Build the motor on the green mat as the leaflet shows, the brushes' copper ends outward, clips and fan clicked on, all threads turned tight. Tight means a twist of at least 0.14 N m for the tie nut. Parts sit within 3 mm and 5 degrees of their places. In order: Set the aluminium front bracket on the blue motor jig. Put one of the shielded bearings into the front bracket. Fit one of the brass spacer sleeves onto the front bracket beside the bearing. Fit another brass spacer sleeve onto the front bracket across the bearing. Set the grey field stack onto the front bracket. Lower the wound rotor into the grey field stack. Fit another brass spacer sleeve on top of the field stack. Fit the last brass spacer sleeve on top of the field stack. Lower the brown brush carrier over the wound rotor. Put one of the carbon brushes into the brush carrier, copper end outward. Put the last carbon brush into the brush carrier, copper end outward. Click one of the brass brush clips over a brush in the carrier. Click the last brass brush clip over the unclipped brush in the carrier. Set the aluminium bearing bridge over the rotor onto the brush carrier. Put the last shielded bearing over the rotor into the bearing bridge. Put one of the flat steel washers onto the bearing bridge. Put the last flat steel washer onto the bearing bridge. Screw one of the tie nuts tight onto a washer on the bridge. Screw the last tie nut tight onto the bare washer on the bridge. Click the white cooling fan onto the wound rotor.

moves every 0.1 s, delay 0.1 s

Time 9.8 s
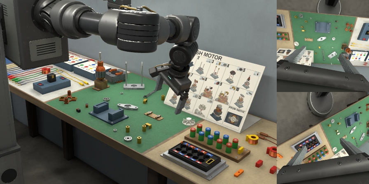C523 R525634549484592534448462577110e498555479 L480597657500600500439500579110e423495675

R467537562509484503500e527553529
R466528566508481501500e530545538
R465522565507478500500e532537546
R465517562505477498500e533528553
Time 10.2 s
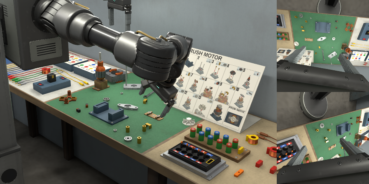C523 R511650576469586540433450555110e509576490 L480597657500600500439500579110e423495675

R465513558504476496500e533518558
R468509552503475494500e532507561
R471506544501474492500e529500563
R476503536500475490500e525492563
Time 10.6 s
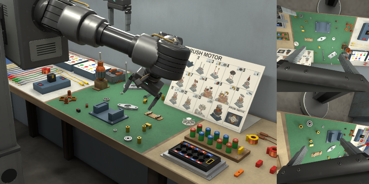C523 R498655598462586533416453527110e522584512 L480597657500600500439500579110e423495675

R481502529499476489500e521484561
R487501522498477487500e517477560
R493500516497478486500e513472558
R499499511496480486500e509469553
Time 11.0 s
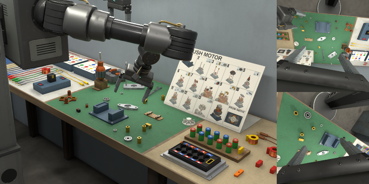C523 R491656609468593519405468498110e530579537 L480597657500600500439500579110e423495675

R504499507496481486500e505468548
R508498503496483486500e502468542
R511496501496485487500e500468536 Le500501500
R512496499496488488500e498472530
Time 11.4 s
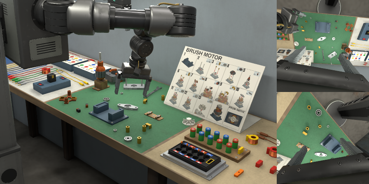C523 R492656612481598509404483477110e533566556 L480597657500600500439500579110e423495675

R513495499496490489500e497474526
R512495498497492491500e495478522
R511496499497494493500e496482517
R508497499498496495500e496487513
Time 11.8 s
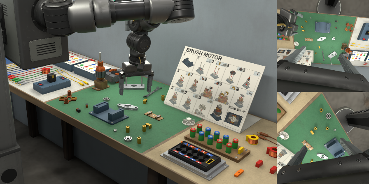C523 R497654611495600502407496464110e532556566 L479597657500600500439500579110e423495675

R504498499499497497500
hold
hold
R500500500
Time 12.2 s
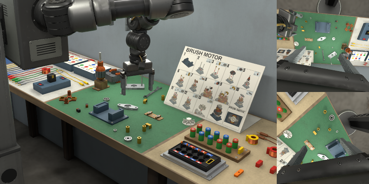C523 R499653611500600500408500460110e531553569 L479597657500600500439500579110e423495675

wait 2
R499502499500500500460 L500501501500499500500
R499505496500498499460 L500502502500497500500
R497512491500495499460 L501505504500492500500
R495518486500492500460 L502509507500487500500
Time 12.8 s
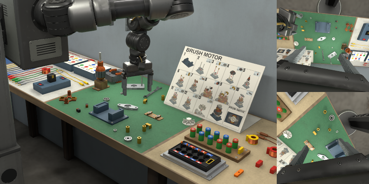C523 R499654611500600500409500459093e531553569 L480597657500600500438500578110e423496675

R492526479499488500467 L503512512500480500500
R490531473500483500500 L504514516500474500500e508517523
R487536467500480500500 L505515520500468500500
R486538465500479500500e501544473 L505516521500465500500
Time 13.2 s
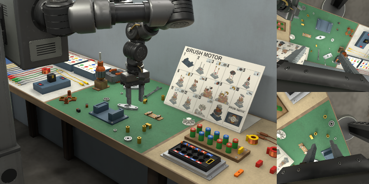C523 R497661604500600500415500448045e532562566 L480601661500600500424500564110e425500680

R488539467500480500500 L505515522500463500500
R489539471500483500500 L504516521500463500500
R493535478500488499500 L505515521501463500500
R495529486500492499500 L505516522501463500500
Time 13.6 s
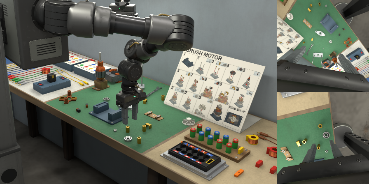C523 R492677591500600500432500426045e532578556 L482607669500600500402500521110e428507689

R497519494500496500500 L505516523500463500500
R499510498 L504516523500463500500
R499503501 L505515523500463499500
R500501501 L505515522501463499500
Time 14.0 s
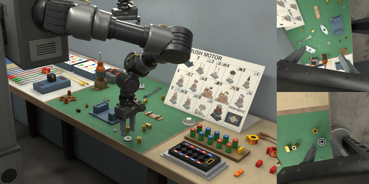C523 R490687586500600500440500420045e530585552 L485614679500600500406499465110e430515696

L505515522500463500500
L505516521500463500500
L505516522500463500500
L505516522501463500500
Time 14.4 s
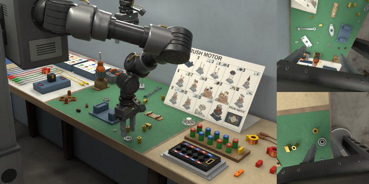C523 R490688586500600500440500420045e530586552 L487620688500600500436500423110e431523702

L505515523501463500500
L505515522500463500500
L505515522500463500500
L505516522500464500500
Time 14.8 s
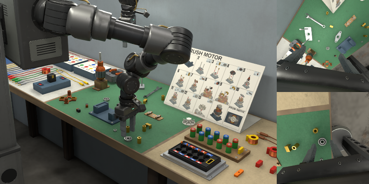C523 R490688586500600500440500420045e530586552 L489626696500600500482500402110e432531707

L505516522501463500500
L505516522500463500500
L505516522500463500500
L505516522501463499500
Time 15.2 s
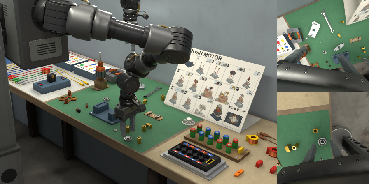C523 R490688586500600500440500420045e530586552 L491633705499600500532500405110e433540710

L506515521501463499500
L505515522500463500500
L505515522500463500500
L505516521500464500500
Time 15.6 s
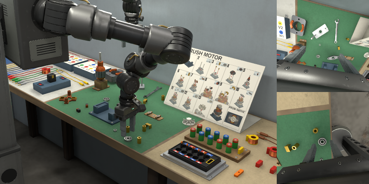C523 R490688586500600500440500420045e530586552 L493639714500600500574500433110e434549712

L505519521501465500500
L504521520501467500500
L504523517501472500500
L503521513500478500500
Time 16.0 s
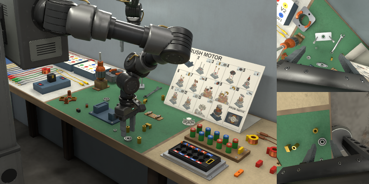C523 R490688586500600500440500420045e530586552 L495646722500600500597500476110e437559709

L502516508500486500500
L502510504500492500500
L501504502
hold
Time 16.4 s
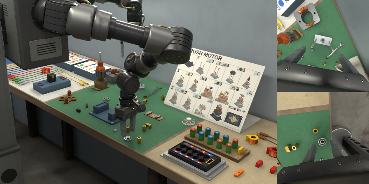C523 R490688586500600500440500420045e530585552 L496653726500600500600500498110e440567705

hold
hold
hold
L500505500
L500512499e499503501
